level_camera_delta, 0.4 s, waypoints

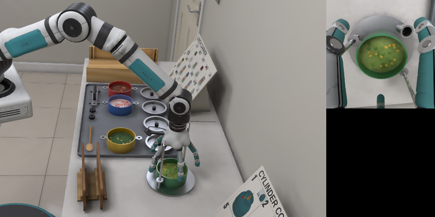R 120 907 1092, 0 100 1, 83 0 56, 158, tips 0 -90 147, 88 -28 146, 53 73 147, -52 72 146, -88 -29 146. Base. Camera 997, 5 53 85, 100 -9 0

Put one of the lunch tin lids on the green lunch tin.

R500493500t500503500i494502501m498497500r502497500l506502501
